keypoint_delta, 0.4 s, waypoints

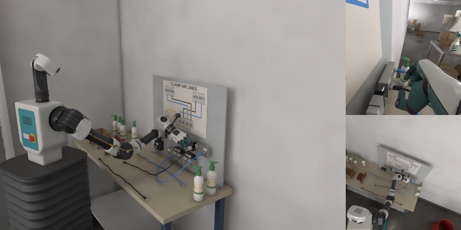R 105 598 1536, 60 80 4, 39 -25 -89, 13, tips 17 27 106, 17 67 107, 6 43 74, -10 41 66, -22 40 59. Base. Camera 809, 0 26 97, 100 0 0

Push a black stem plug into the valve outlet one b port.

R480487494487502523501500520t500500500i499500500m500500500r500500500l500500500 B500500500
